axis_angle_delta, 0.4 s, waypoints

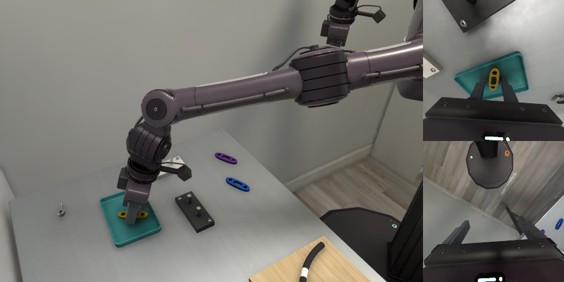R 307 15 215, 0 0 -100, 0 100 0, 110. L 649 556 22, 27 11 -96, -36 93 0, 36. Camera 277 999 641, 30 -74 -60, -93 -37 0

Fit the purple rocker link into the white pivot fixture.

right position: 0.0 0.0 0.0; rotation: 0.66 -0.75 0.00 0.1
left position: -1.4 -3.0 5.1; rotation: -0.13 0.24 -0.96 3.5; gripper: 4.2
